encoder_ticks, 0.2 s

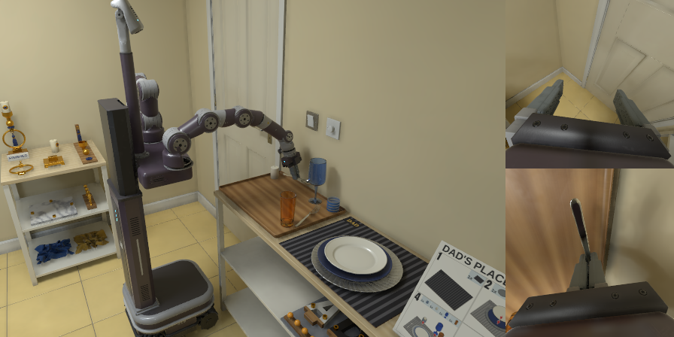R joints 5 62 17 47 -15 41 87, 650 -283 873, 22 -19 -96, 97 16 19, 7. L joints 91 -6 79 95 -66 -54 -165, 220 527 945, 73 45 -51, 55 -84 3, 94. Torso joints 723. Base. Camera -441 -1636 1674, 48 78 -40, 85 -52 0
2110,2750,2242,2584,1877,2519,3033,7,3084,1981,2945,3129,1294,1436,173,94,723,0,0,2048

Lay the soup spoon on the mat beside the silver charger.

2124,2562,2323,2756,1903,2430,2875,0,3085,1981,2945,3129,1293,1436,173,94,723,0,0,2048
